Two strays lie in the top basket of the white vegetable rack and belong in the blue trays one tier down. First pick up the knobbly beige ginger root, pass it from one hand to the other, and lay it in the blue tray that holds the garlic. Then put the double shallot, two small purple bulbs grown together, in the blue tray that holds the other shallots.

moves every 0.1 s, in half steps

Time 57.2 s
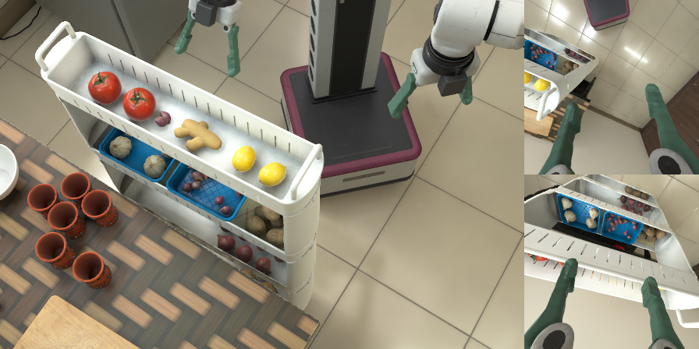C565 R464739422475588459587502452100e435655467 L558714379500600500598500519100e590673429

R500500500500500500465
R495500487499504494500
R488504464499512486500
R479502451498520482500
R468496448498528480500
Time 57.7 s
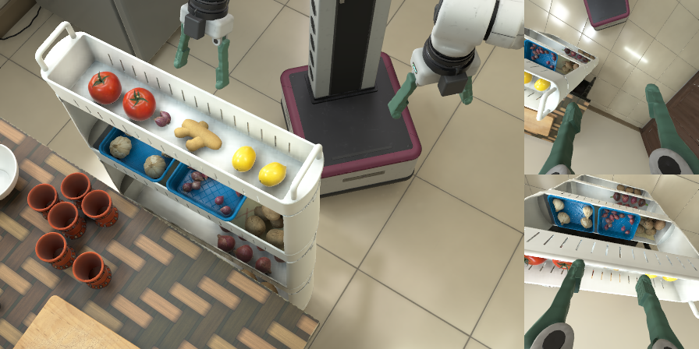C565 R460739414480590461581493442078e436653467 L558714379500600500598500518100e589673429

R463492453498532482500
R465490461501532484500
R469488472501532484500
R471488478502532483500
R475488481504532483500
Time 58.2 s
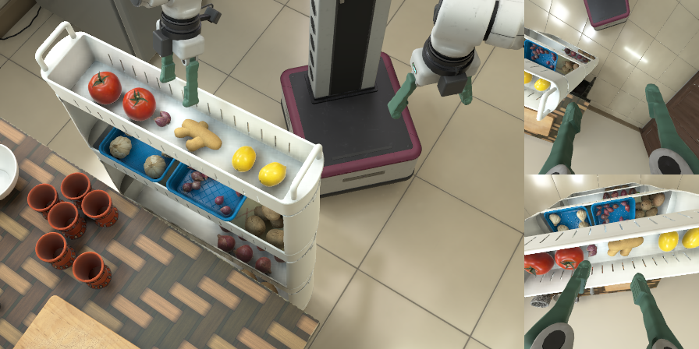C565 R451736405484594469557483419065e436653466 L558714379500600500598500518100e590673429

R483492485504532481500
R485494489502530481500
R490496490502530479500
R494498493501528477500
R497500495501528477500
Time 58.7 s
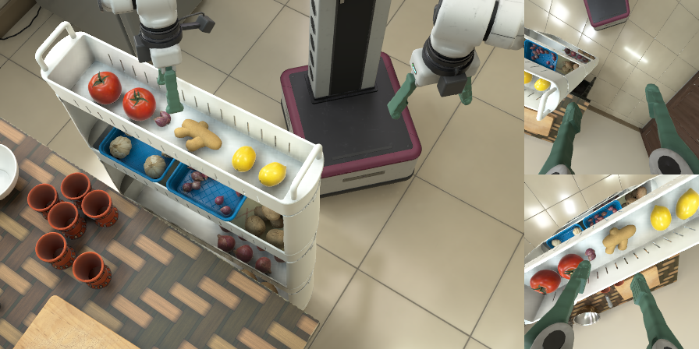C565 R448735402495597475527477407065e434659468 L558714379500600500598500518100e590673429

R497502497501528477500
R497504497501528477500
R498506498501528477500
R500508500501528477500
R500508500501528477500
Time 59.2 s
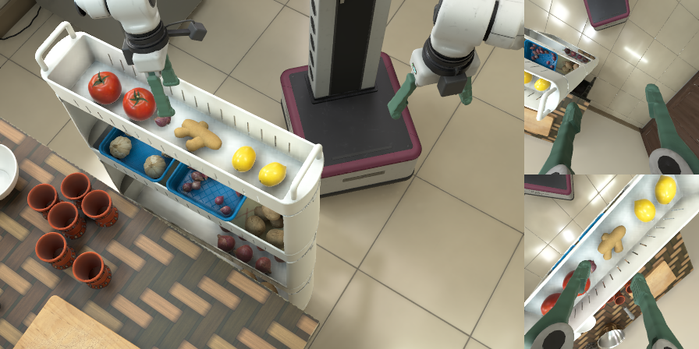C565 R448736401510597476496476403065e433664470 L558714379500600500598500518100e590673429

R502510500503528477500
R500512500503528477500
R500514498501528477500
R498520498501528477500
R499528496503528477500
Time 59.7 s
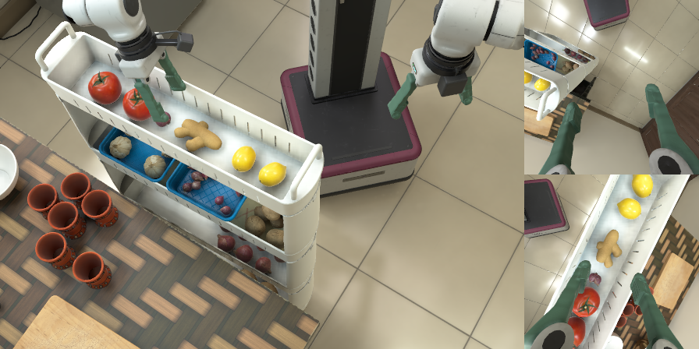C565 R448741401525593474465483408065e431673473 L558714379500600500598500518100e590673429

R503540495502524479500
R509550494501516487500
R509540494503508493500
R505516497
hold
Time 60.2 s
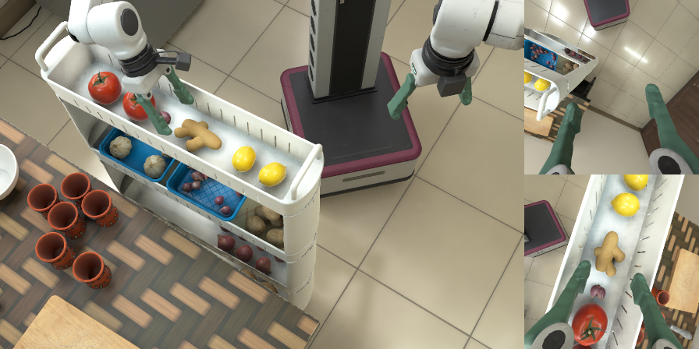C565 R449750400531591473454489412065e433688473 L558714379500600500598500518100e590673429

hold
hold
hold
R502516500497498488500
R506532501498496480500
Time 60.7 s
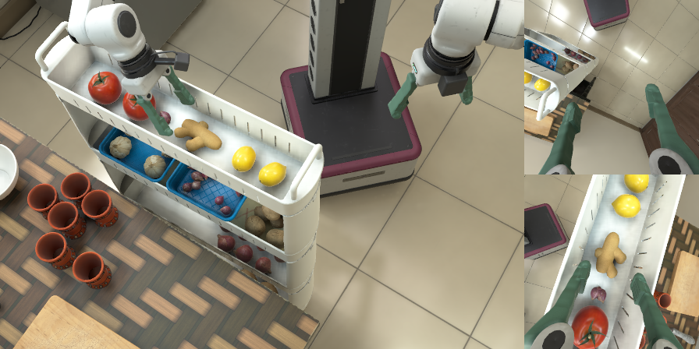C565 R449751400534590472454490412065e433690474 L558714379500600500598500519100e590673429

R510544498498496482500
R509548496
R507540496500500498500
R508526498
R506512499
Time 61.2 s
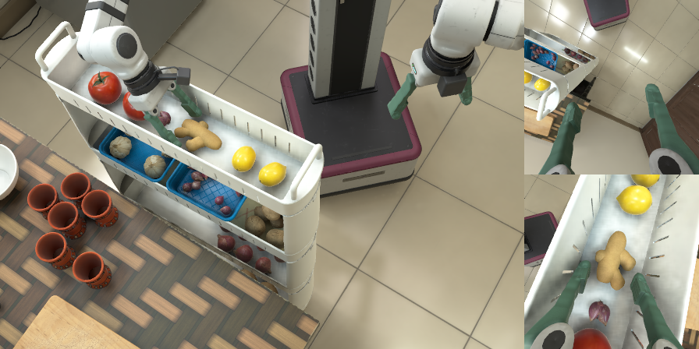C565 R452762399542587472455493411065e438702472 L558714379500600500598500518100e589673429

R500504500
hold
R500500500500500500460
R500498500500500500460
R500498500500500500460
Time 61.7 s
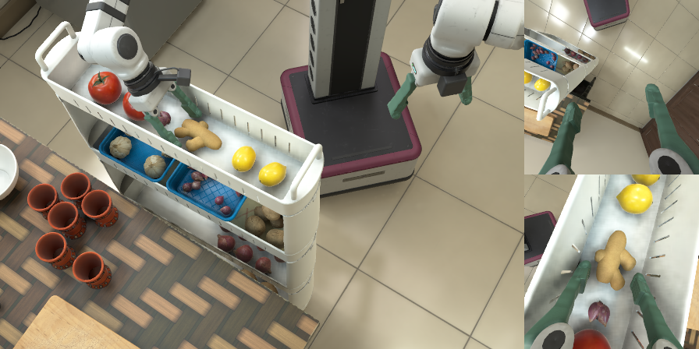C565 R451762399542587472455493411062e438703472 L558714379500600500598500518100e589673429

hold
R502500500500500500460
R502500500500500500460
R500500500500500500460
R500500500500500500490
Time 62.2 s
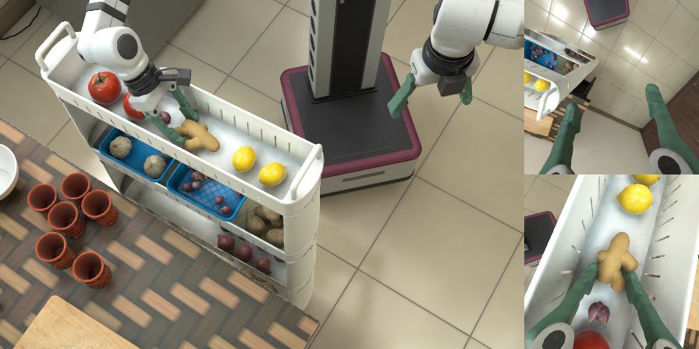C565 R452762399542587472455493411040e438703472 L558714379500600500598500518100e589673429

R500500502500500500490
R500500502500500500490
hold
hold
hold
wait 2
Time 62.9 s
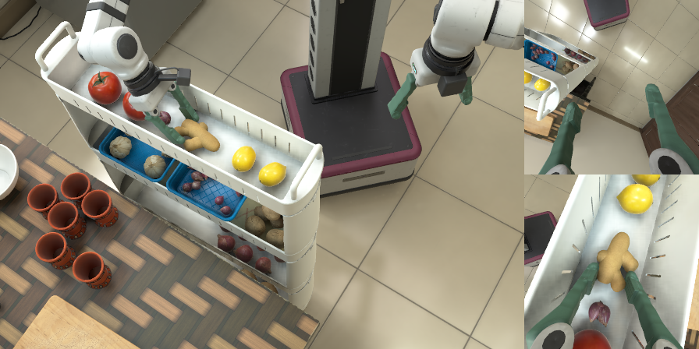C565 R452762399542587472455493411040e438703472 L558714379500600500598500518100e590673429

R494474501
R487448505
R486424509
R491412508
R523424491499498496500
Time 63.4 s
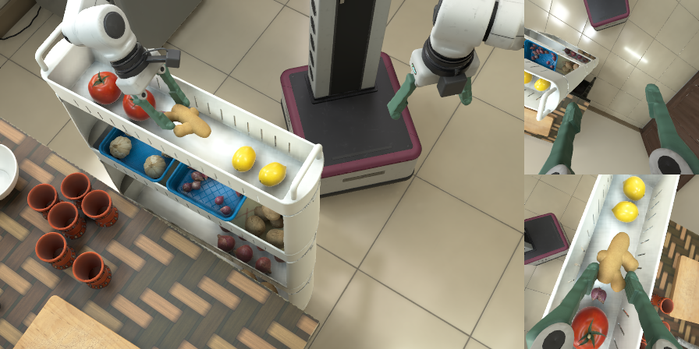C565 R449747400541587472455493411040e433689474 L558714379500600500598500518100e589673429

R555446472500496492500
R577470457500494490500
R585490447502494491500
R586496443503496495500
R586496445504498499500
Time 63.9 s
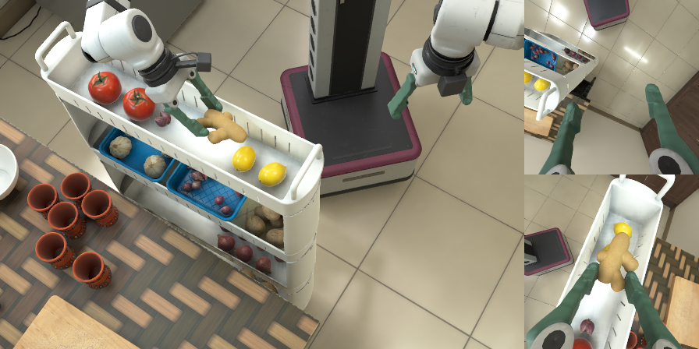C565 R468739389548584476459497409040e438696462 L558714379500600500598500519100e590673429

R587496446502500502500
R583498447502500502500
R570504456502500502500
R556510465
R531508481
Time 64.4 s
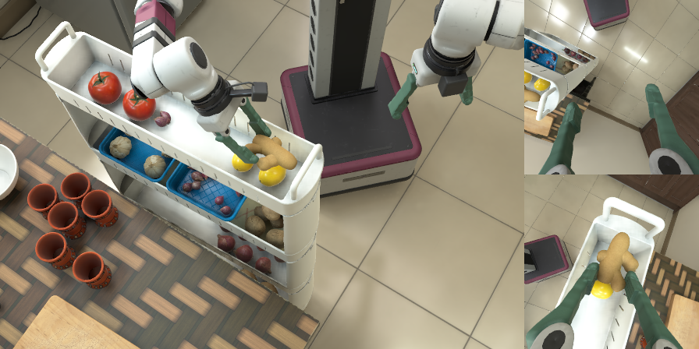C565 R489741376547586478459499409040e452707445 L558714379500600500598500519100e589673429

hold
hold
hold
hold
hold
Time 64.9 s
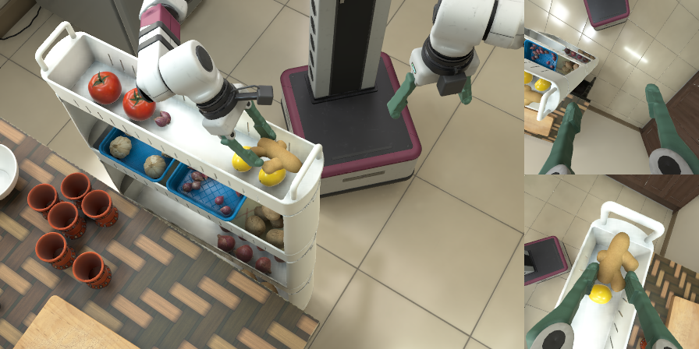C565 R490741376547586478459499409040e453708444 L558714379500600500598500518100e589673429

R516500490503506503500
R533500483505510503500
R544500476
R547500473500502502500
R542502477500502502500
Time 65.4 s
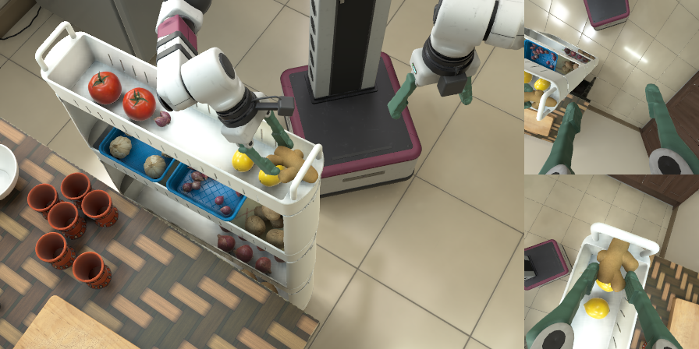C565 R499741371544587478455500411040e460710438 L558714379500600500598500519100e590673429

R533502481 L498498500500500502460
R522502487 L489496496498494509460
R514504491500500500516 L477494491496488517460
R507504496 L470492486495484526500
R502500500 L468490482494482530460
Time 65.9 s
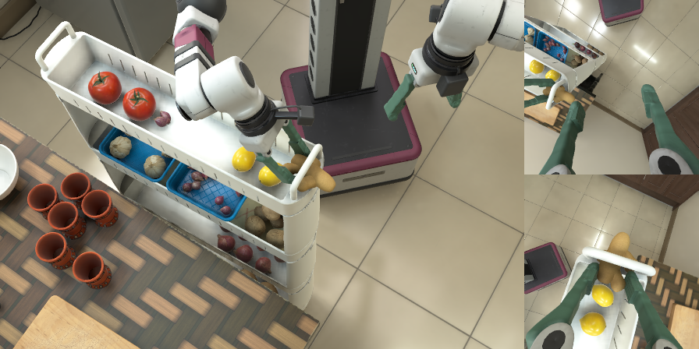C565 R504742367544587478454500411041e465712434 L554713377488599497596512526086e591673428

R493484504 L467488481494480530460
R483464508 L465486481494480530500
R473444516500500498500 L462484484494482530500
R467428519499500496500 L460484484493482532500
R481414508500498490500 L458486485493482532500
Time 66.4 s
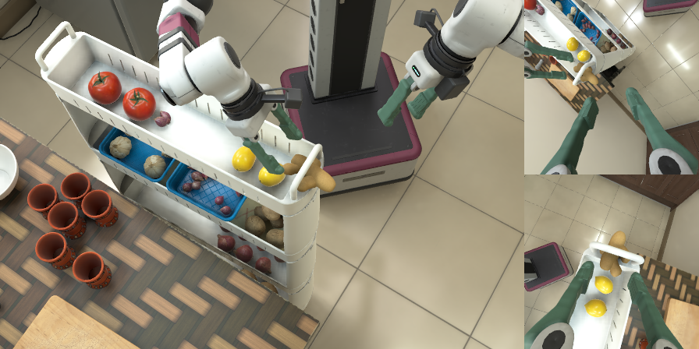C565 R499730370544587477454500411056e459705435 L544709372462592487582540541046e593678428

R503406493501496484500 L458486485492484530500
R515404484500496482500 L461488482492484530500
R519404484499496484500 L463488481493482532500
R516402490499496484500 L468484484493482532500
R516400497499494484500 L471482488494482530500
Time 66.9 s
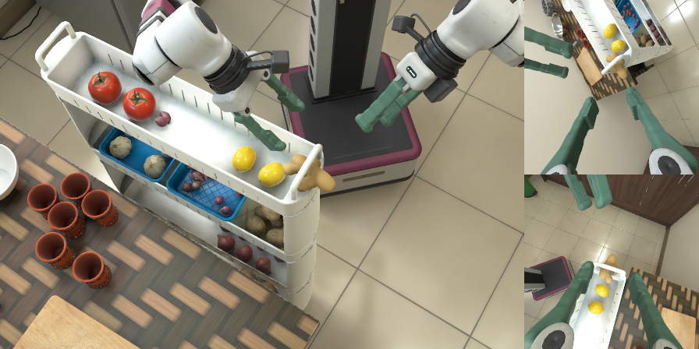C565 R502704367558579479458507410056e459692428 L533705367441576473559564549046e593687430

R515400503498492482500 L474480491496482529500
R515402505498492480500 L479480490497482531500
R514414507497494478500 L486482491498484529500
R514430507498494480500 L490484492499486523500
R509460504499496488500 L495492497499492513500
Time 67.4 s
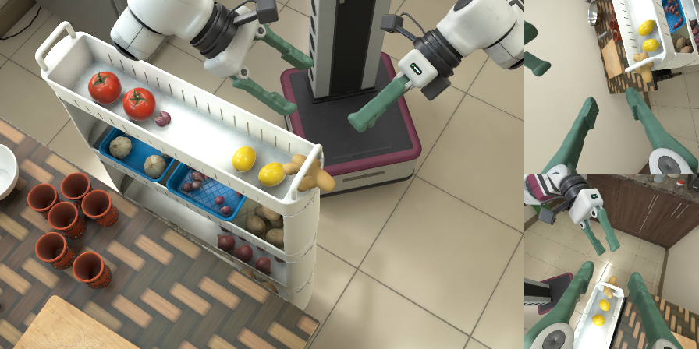C565 R505679369573566482466512407056e461682423 L528700365428558461532577555046e593696433

L498498500
R500500500
hold
L500500500
R500506500e500508500 L500506500e500506500
R500518502e500520500 L500518500e500520500
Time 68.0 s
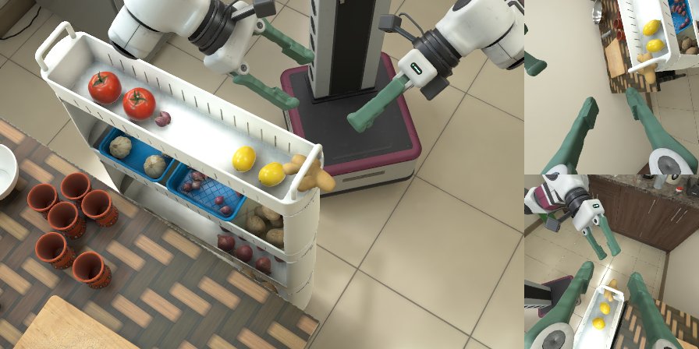C565 R506678369574565482466513407056e462681423 L527700365428556460530578555046e593697433

R500532500e500532500 L500530500e500532500
R500542500e500542500 L500542500e500542502
R500552500e498548502 L500552500e501550504
R500554500e498550502 L502554500e501550504
R502544500e500544500 L502544500e500544502
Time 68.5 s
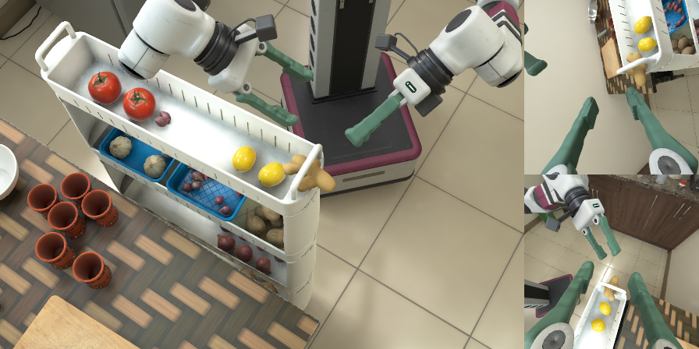C565 R506691369574565482466513407056e461693423 L528713365428556460530578555046e593709434

R502538500e500540500 L500540500e500542500
R500538502e500540500 L500538500e500540500
R500542502e498542500 L500542500e500544500
R500546500e498544500 L500544500e500546502
R500542500e500542500 L500542500e500544502
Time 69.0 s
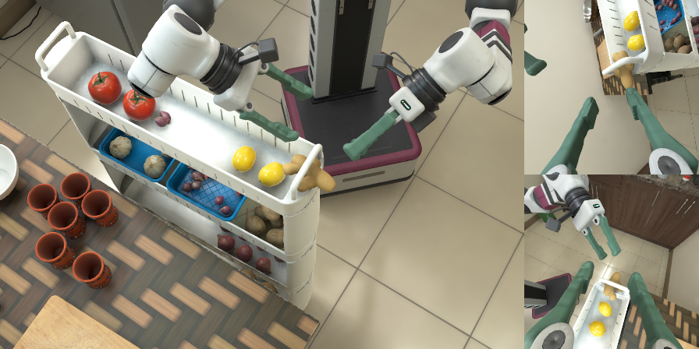C565 R506702369574565482466513407056e461705423 L528724365428556460530578555046e593721434

R500542500e500542500 L500542500e500544500
R500540500e500542500 L500540502e500544500
R500540500e500542500 L500540502e500544500
R500534500e502538498 L500534500e502538498
R500524500e502528498 L502524500e502530498
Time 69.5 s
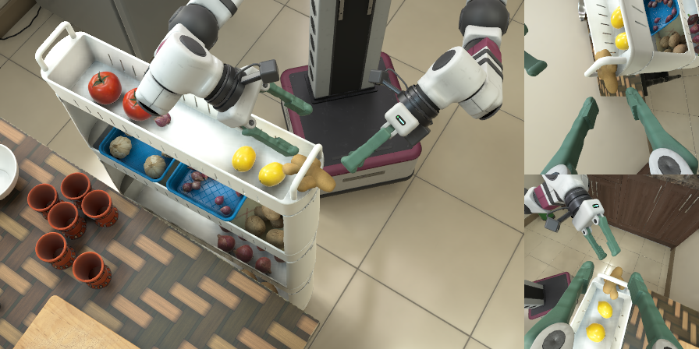C565 R506713369574565482466513407056e461716423 L527735365428556460530578555046e593732433

R500512502 L502512500
hold
hold
hold
hold
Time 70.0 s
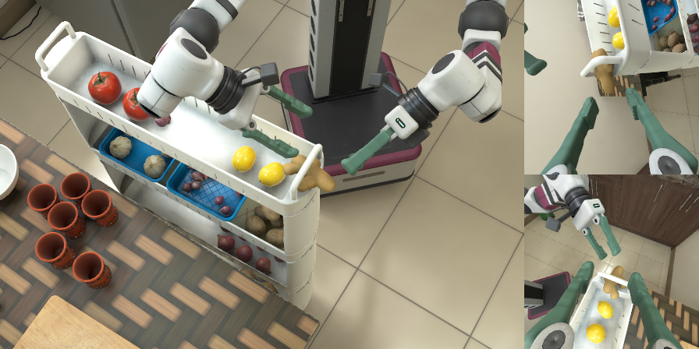C565 R506715369574565482466513407056e461718423 L528737365428556460530578555046e593734433

L493504497490504502500
R502500500 L484510493480508504500
L473516489475510507500
L464520485477510507500
L463520481484506503500
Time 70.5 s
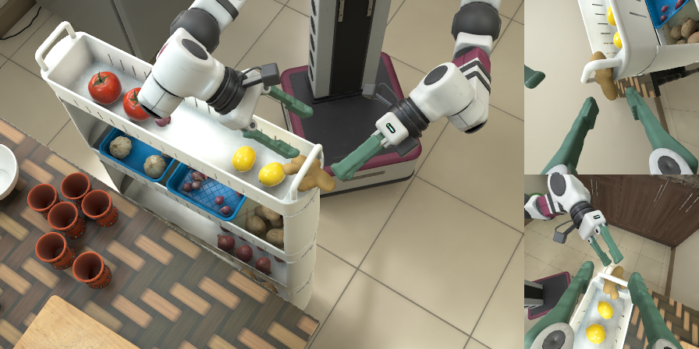C565 R506715369574565482466513407056e462718423 L522740362423546457530587539046e591737435

L465520481
L470516484
L479510490
L491504496
hold
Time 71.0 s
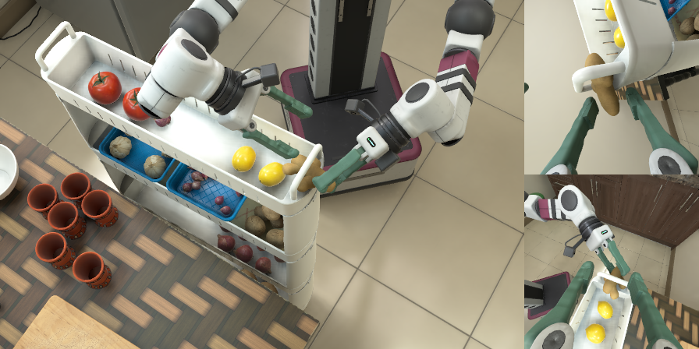C565 R506715369574565482466513407056e461718423 L515744358422545456530588537046e587731434

hold
R500500500 L500500500500500500460
L500500500500500500460
L500500500500500500460
hold
hold
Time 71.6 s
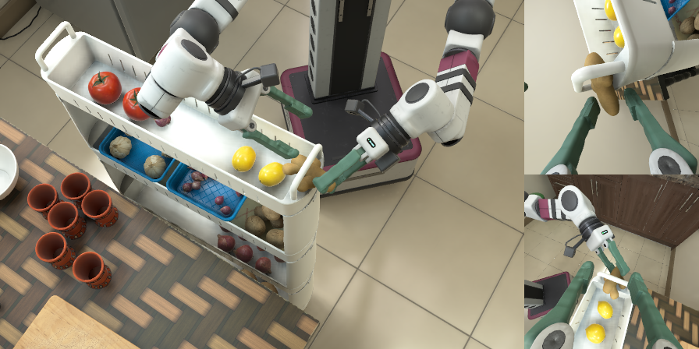C565 R506715369574565482466513407056e461718423 L515744358422545456530588537037e587731434

L500498500500500500460
hold
hold
hold
hold
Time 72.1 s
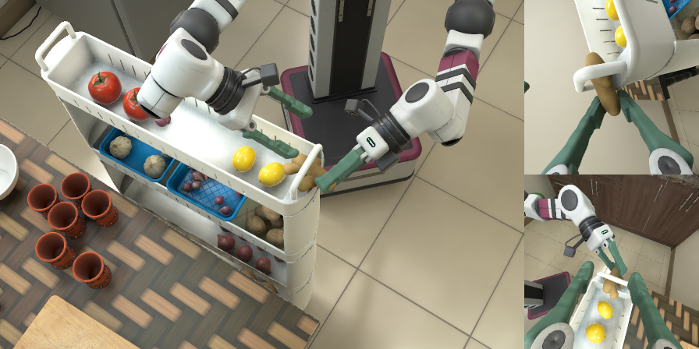C565 R506715369574565482466513407056e461718423 L515744358422545456530588537018e587731434

hold
hold
L506498499
L508494498
hold
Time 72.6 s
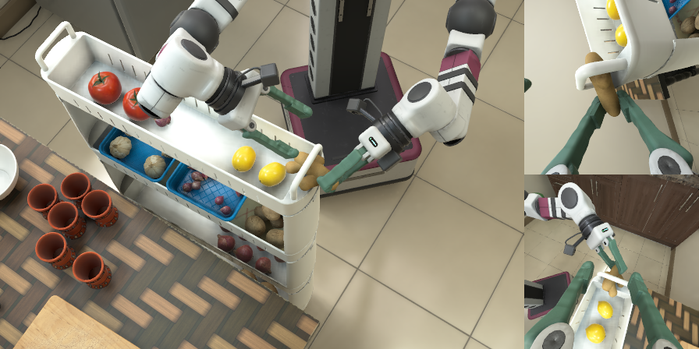C565 R506715369574565482466513407056e461718423 L516743358422545456530588537017e587731434

L502498498
hold
hold
R502496498505502497512 L518500490495500507500
R505492493510504492500 L538498475490498512500
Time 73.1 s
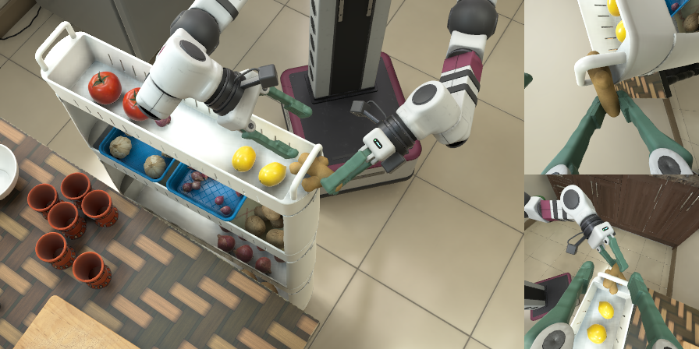C565 R506714368575564483466516408056e462718423 L519743356421541455527590534016e588731433

R508488490516506488500 L563498460494498510500
R510486490519508486500 L576494453
R510486490519508486500 L565474468504498489500
R509488492515506486500 L538462488506498480500
R503494497509502492500 L514474499505498487500
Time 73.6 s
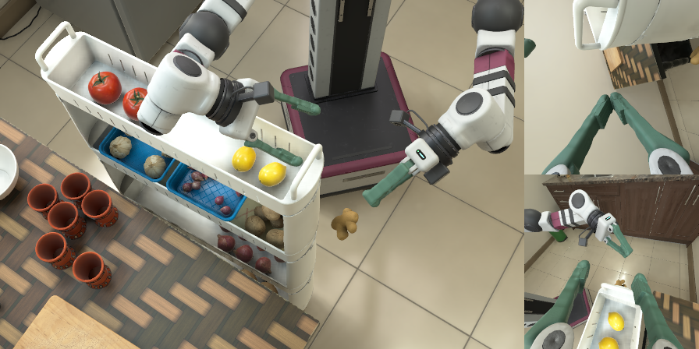C565 R508711366582557489464535414068e466716419 L534737348424546454532588536000e596723429

R498498500
hold
hold
hold
hold
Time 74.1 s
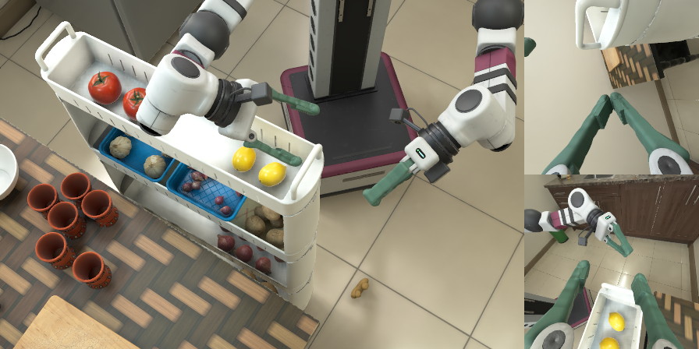C565 R508711366582556489464536414068e466715419 L534737349425547454532587537000e596721429

hold
hold
hold
hold
L515528513511500496540
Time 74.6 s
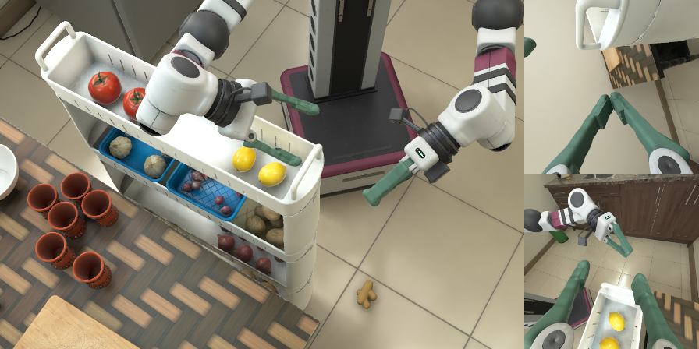C565 R508711366582556489464535414068e466715419 L534738349425548455533587537000e596721429

L530558526522498489540
L540576534528496486540
L541582540532496485540
L538584545535496482540
L532582546535498480540
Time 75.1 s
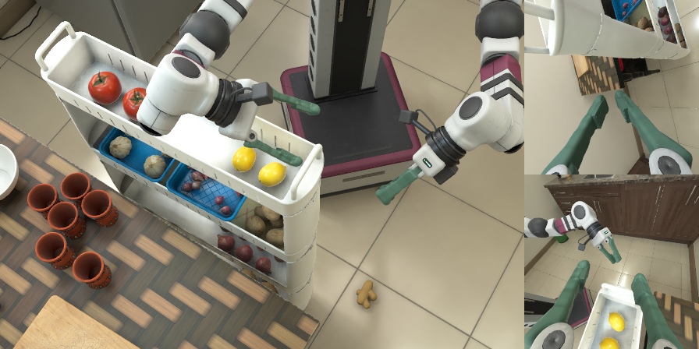C565 R508711366582556489464535414068e466715419 L544759359434569469541567561018e600732431

L527582551535498480540
L524582556535498482540
L521580561533500483540
L520578563533502481540
L517568560529502482500
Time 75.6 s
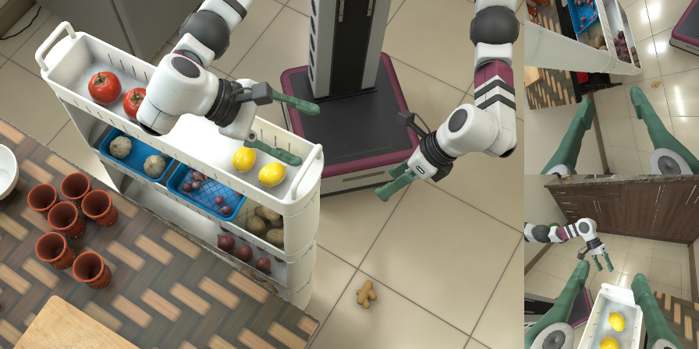C565 R508711366582556489464535414068e466715419 L550781375448585493550537578062e600740435

L511556553525502484500
L507532531
L502508510505500497500
L502500502502500500500
hold
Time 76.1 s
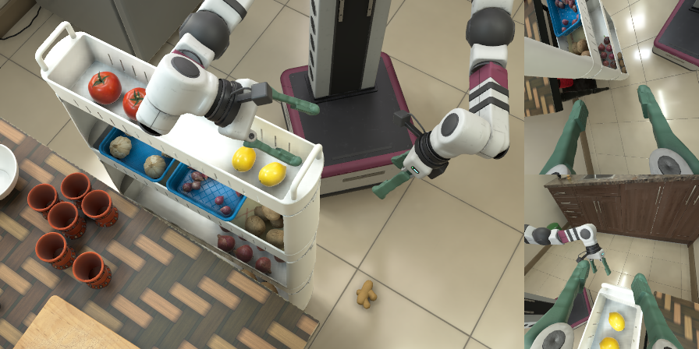C565 R508711366582556489464535414068e466715419 L551787381452588501552527581080e599742436

R497498503498500500500 L500502498500498500513
R485494517488498501500 L498510492502488500500
R475492534476496501500 L497520488504478501500
R472494551468492505500 L499526484505470503500
R480500568467486507500 L500530482505464503500
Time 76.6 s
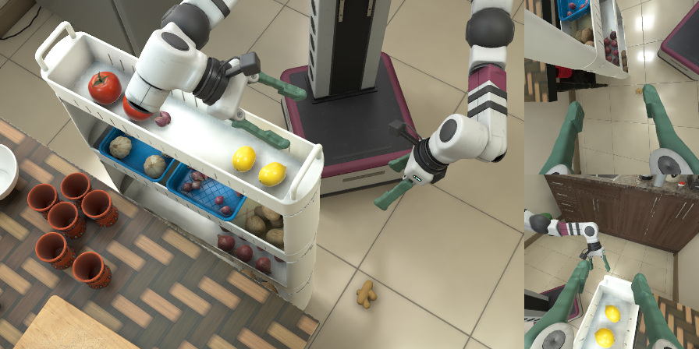C565 R503710374581556481467517407068e457718426 L551792378451587495536525590093e599743436

R499510580469482509500 L502534483505462503500
R517522588474476512500 L502536483507462503500
R530534592480472512500 L502534483507464503500
R538544592484472510500 L505534485505464503500
R544552589485472507500 L507536486505462503500
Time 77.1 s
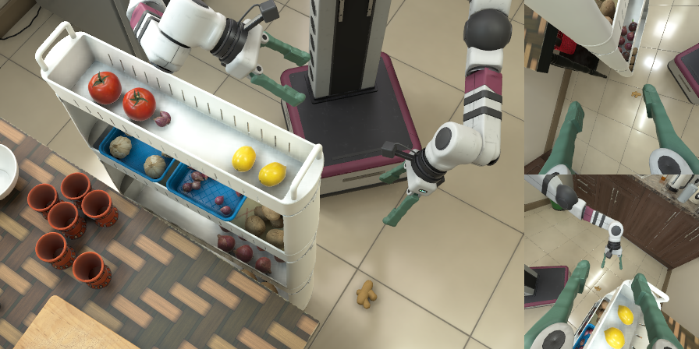C565 R509719398578560486488493401068e441719446 L552802373453587484501519598093e599745438

R545556584487472507500 L508538488505462503500
R546562580485474505500 L508538488503464505500
R546566572482476502500 L508538490503464505500
R544564560476480501500 L510538492505462505500
R539560547469484499500 L510538492503462505500
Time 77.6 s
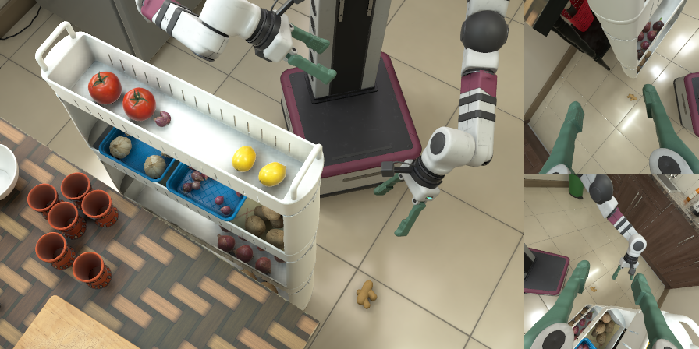C565 R520734416578562492508478403068e436720459 L554811371456586473469514594093e599749441

R535554538464486495500 L510536492503464505500
R532544534464488494500 L511536494503464505500
R533534538464490494500 L511536496501464506500
R532526544467492489500 L512536497502464508500
R526522552476498485500 L512534499502464508500
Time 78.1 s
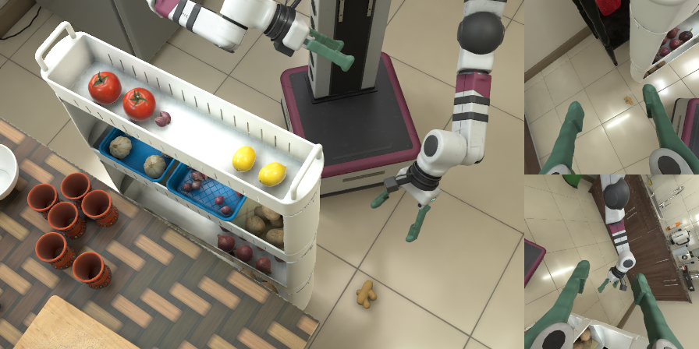C565 R530746429585550481514444418068e434728469 L557823370463584460436508576093e599753443

R515520552489506480500 L512534499500462508500
R494522522501514477500 L513532501498462511500
R476530483509522477500 L511532504498466511500
R465540452507524476500 L511528502500470508500
R462548437499524476500 L509524502500474508500
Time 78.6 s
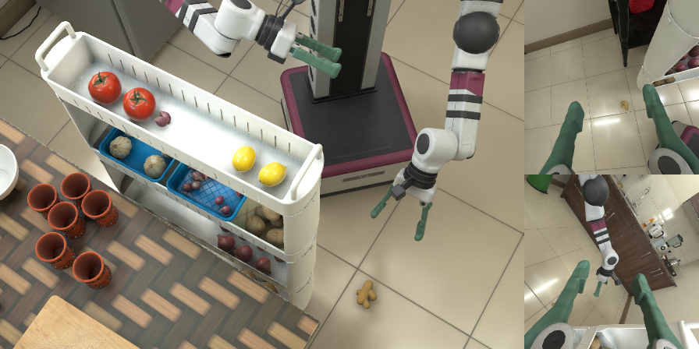C565 R526755427589530466487445417068e438742490 L560831370470580449414501551093e598757446

R467548440493522477500 L506514501499484504500
R476542456490516482500
R489524476494510491500
R498508492 L500500500500500500500
hold
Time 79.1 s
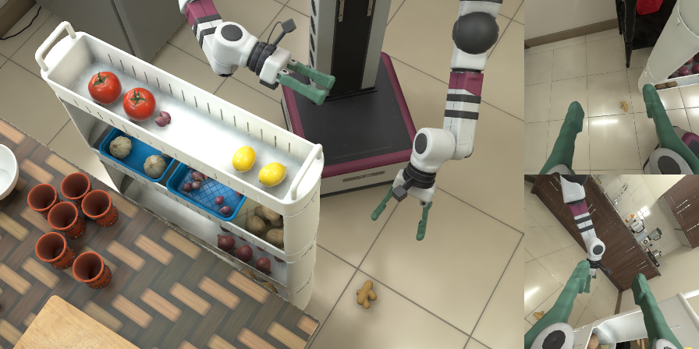C565 R522762419588518455472443422068e450759498 L561832370472580447412500547093e598757447

R500500500500500500500
hold
hold
hold
R500502500 L500502500e500506502
R500508500 L500508500e500512502
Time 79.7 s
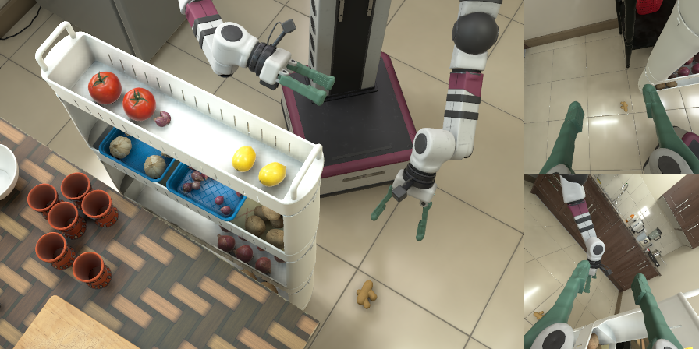C565 R522763419588518455472443422068e450759498 L561832370472580447412500547093e598757447

R500516500e500516500 L500516502e500518502
R500522500e500522500 L500524500e500524500
R500528500e498528500 L500530500e500530500
R500534500e498534500 L500534498e500534500
R500540500e500540500 L500540500e499536496
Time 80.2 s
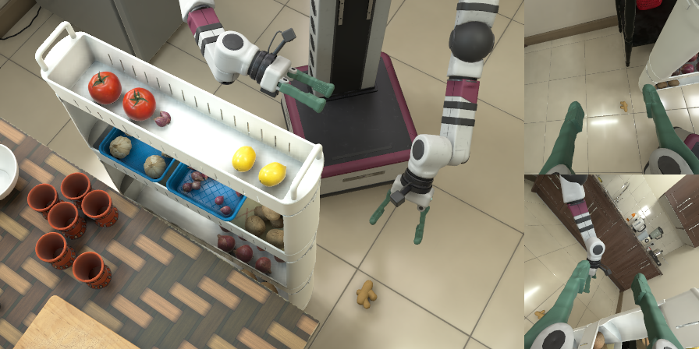C565 R522770419588518455472443422068e450766498 L561840370472580447412500547093e598764447

R500546500e502544502 L500546500e497524486
R500550500e507548503 L500550500e494520483
R500552500e507550503 L500552498e496530491
R500548500e502546502 L500548498e498540498
R500544502e500544500 L500546498e500542500
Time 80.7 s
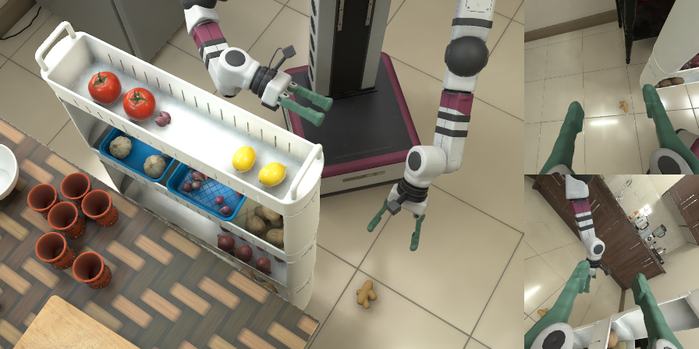C565 R522784419588518455472443422068e452779498 L561854371472580446412500547093e597773444

R500544502e500544500 L499548496e500544500
R500544500e500544500 L500546498e500544502
R500542500e500542498 L500546498e500544502
R500544500e502544500 L501548496e500544500
R500546500e502546502 L500548498e500544500
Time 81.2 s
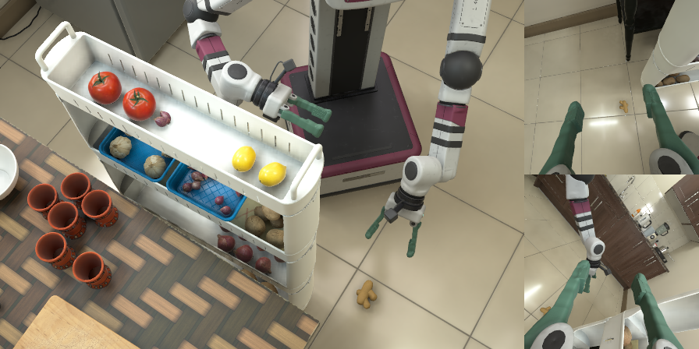C565 R522797419588518455472443422068e451792498 L561866371472580446412501547093e597786444

R500546500e502546500 L499548496e500544500
R500542500e500542498 L499544496e500544500
R500542500e500542498 L499544496e500544500
R500544500e500544500 L500546498e500544502
R500546500e502546502 L500548498e500544502
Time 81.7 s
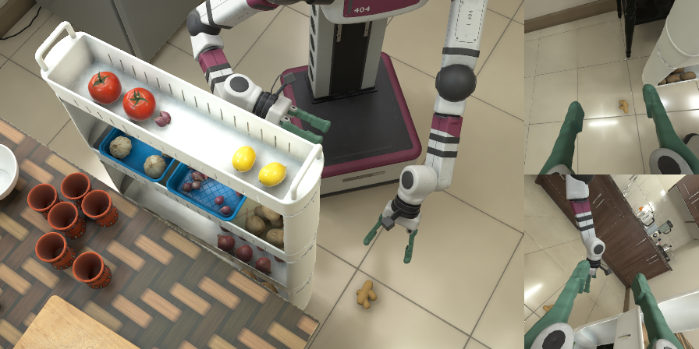C565 R522809419588518455472443422068e451804498 L561879371472580446412501547093e597798444

R500546500e502546502 L500548498e500544502
R500542500e500544500 L500546498e500544500
R500542500e500542500 L500546498e500544500
R500544500e502544500 L500546498e500544500
R500546500e502546502 L500548498e500544502
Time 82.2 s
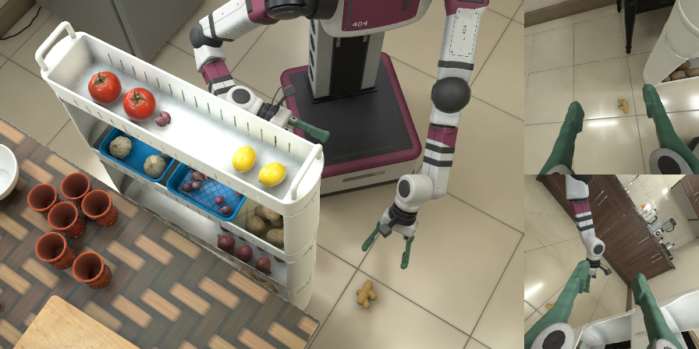C565 R522821419588518455472443422068e451816498 L561891371472580447412501547093e597811444

R500546500e502546502 L500548498e500544502
R500544500e502544500 L500546498e500544502
R500544502e500544500 L499544496e500544500
R502542502e500542500 L499544496e500544500
R500544500e502544500 L500548498e500544500
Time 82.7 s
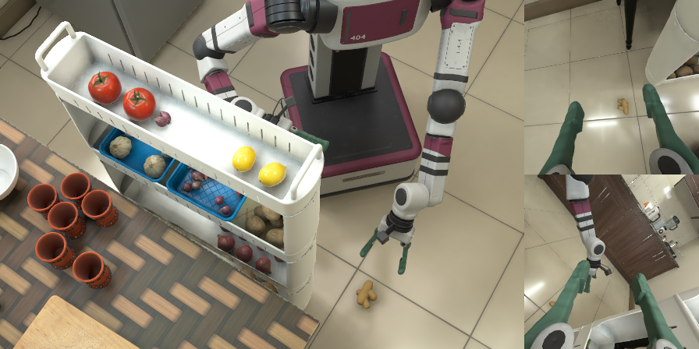C565 R522834419588518455472443422068e451829498 L561904371472580446412501547093e597823444

R500546498e502546500 L500550498e500544502
R500548500e502546502 L500548498e500544502
R500544500e502544500 L497546497e500544502
R500542500e500542500 L499544496e500544500
R500542500e500542500 L500546498e500544500
